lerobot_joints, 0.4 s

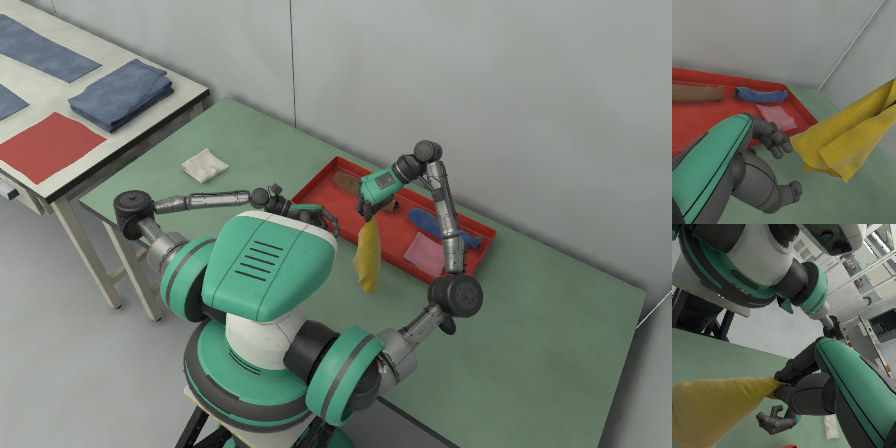R joints 103 20 -53 76 130 -111 -75, 432 -15 334, 0 24 -97, -87 49 12, 0, tips 16 47 123, 25 52 126, 6 47 125, -10 43 56, -22 42 51. L joints 68 83 -67 126 138 -27 12, 431 104 162, -26 -87 -43, -96 28 0, 36, tips 15 -21 124, 24 -72 126, 6 -72 125, -10 -40 66, -21 -39 59. Torso joints 185. Base. Camera -324 -413 1274, 55 36 -76, 57 -82 3
{"right_j1.pos": 102.7, "right_j2.pos": 19.6, "right_j3.pos": -52.9, "right_j4.pos": 76.0, "right_j5.pos": 130.1, "right_j6.pos": -110.9, "right_j7.pos": -75.2, "right_grip.pos": 0, "right_thumb_x.pos": 15.8, "right_thumb_y.pos": 46.7, "right_thumb_z.pos": 123.5, "right_index_x.pos": 24.7, "right_index_y.pos": 51.7, "right_index_z.pos": 126.1, "right_middle_x.pos": 6.0, "right_middle_y.pos": 47.3, "right_middle_z.pos": 125.4, "right_ring_x.pos": -10.2, "right_ring_y.pos": 43.0, "right_ring_z.pos": 56.1, "right_little_x.pos": -21.9, "right_little_y.pos": 41.9, "right_little_z.pos": 50.5, "left_j1.pos": 68.0, "left_j2.pos": 83.3, "left_j3.pos": -67.4, "left_j4.pos": 126.4, "left_j5.pos": 137.7, "left_j6.pos": -27.1, "left_j7.pos": 11.7, "left_grip.pos": 38, "left_thumb_x.pos": 15.1, "left_thumb_y.pos": -20.9, "left_thumb_z.pos": 124.2, "left_index_x.pos": 23.6, "left_index_y.pos": -72.1, "left_index_z.pos": 125.6, "left_middle_x.pos": 6.1, "left_middle_y.pos": -72.3, "left_middle_z.pos": 125.0, "left_ring_x.pos": -9.9, "left_ring_y.pos": -39.9, "left_ring_z.pos": 65.8, "left_little_x.pos": -21.1, "left_little_y.pos": -39.2, "left_little_z.pos": 59.4, "t1.pos": 185.5, "forward.pos": 0.0, "left.pos": 0.0, "turn_left.pos": 0.0}

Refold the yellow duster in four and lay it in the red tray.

{"right_j1.pos": 106.6, "right_j2.pos": 17.7, "right_j3.pos": -58.3, "right_j4.pos": 71.6, "right_j5.pos": 133.7, "right_j6.pos": -114.6, "right_j7.pos": -83.2, "right_grip.pos": 0, "right_thumb_x.pos": 20.3, "right_thumb_y.pos": 81.1, "right_thumb_z.pos": 102.8, "right_index_x.pos": 17.4, "right_index_y.pos": 30.3, "right_index_z.pos": 115.4, "right_middle_x.pos": 3.5, "right_middle_y.pos": 29.2, "right_middle_z.pos": 112.9, "right_ring_x.pos": -10.6, "right_ring_y.pos": 42.6, "right_ring_z.pos": 56.0, "right_little_x.pos": -21.5, "right_little_y.pos": 41.9, "right_little_z.pos": 50.4, "left_j1.pos": 68.8, "left_j2.pos": 81.3, "left_j3.pos": -66.9, "left_j4.pos": 124.7, "left_j5.pos": 137.8, "left_j6.pos": -29.6, "left_j7.pos": 11.8, "left_grip.pos": 38, "left_thumb_x.pos": 15.3, "left_thumb_y.pos": -21.0, "left_thumb_z.pos": 124.3, "left_index_x.pos": 23.6, "left_index_y.pos": -72.0, "left_index_z.pos": 125.7, "left_middle_x.pos": 6.1, "left_middle_y.pos": -72.3, "left_middle_z.pos": 125.0, "left_ring_x.pos": -10.0, "left_ring_y.pos": -40.0, "left_ring_z.pos": 65.3, "left_little_x.pos": -20.9, "left_little_y.pos": -39.1, "left_little_z.pos": 59.5, "t1.pos": 185.6, "forward.pos": -0.1, "left.pos": 0.1, "turn_left.pos": 0.0}
